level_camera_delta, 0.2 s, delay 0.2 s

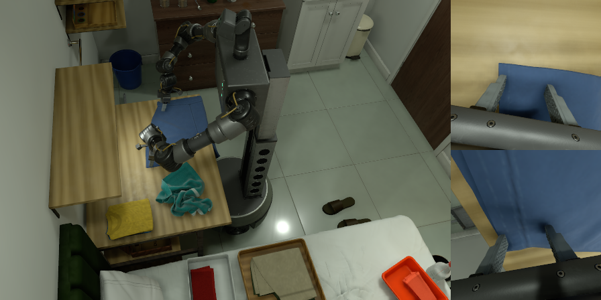R -300 1661 1456, -24 97 -6, 24 0 -97, 61. L -321 1662 1064, -25 97 -1, -4 0 100, 61. Base. Camera 2429, 4 82 56, 100 -5 0

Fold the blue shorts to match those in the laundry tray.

R499505499500500500498 L500503500500500500494 B500500500
